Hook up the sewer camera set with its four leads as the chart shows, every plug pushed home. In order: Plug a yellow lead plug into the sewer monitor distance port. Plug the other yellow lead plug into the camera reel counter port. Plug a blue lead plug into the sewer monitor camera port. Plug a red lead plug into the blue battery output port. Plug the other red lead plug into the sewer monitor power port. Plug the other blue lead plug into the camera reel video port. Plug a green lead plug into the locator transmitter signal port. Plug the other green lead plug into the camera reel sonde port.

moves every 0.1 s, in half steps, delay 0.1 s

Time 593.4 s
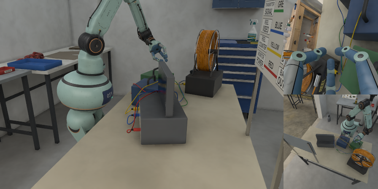C520 R533569594546553429466585541022t500481646i516509646m484510647e470464603

hold
hold
hold
hold
hold
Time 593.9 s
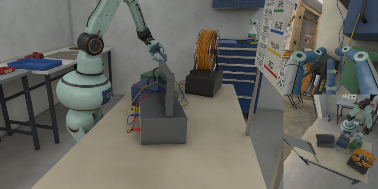C520 R533569594546553429466585541022t500481646i516509646m484510647e469464603

hold
R515510480508510501500
R531520459514522504500
R538526447518528503500
R539528445518528503500
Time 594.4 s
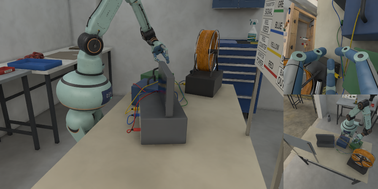C520 R537572588538559428469581550022t500481646i516509646m484510647e472465601

R540530443519528502500
R541530439519528502500
R539530438517528501500
R540534437517528501500
R537536438515528500500
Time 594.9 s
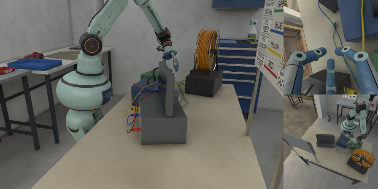C520 R547581572517571432485570570022t500481646i516509646m484510647e482470594

R536536437516530498500
R531540437516530498500
R529546438516528498500
R526552439516528498500
R521556441516530498500
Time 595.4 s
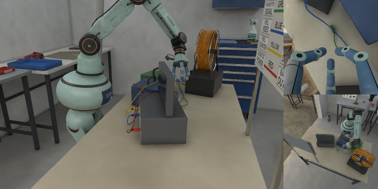C520 R556595553497582443509557582022t500481646i516509646m484510647e497482582

R514560447513530499500
R508564456513528499500
R504560465511524500500
R503550473509520499500
R501528487506512501500
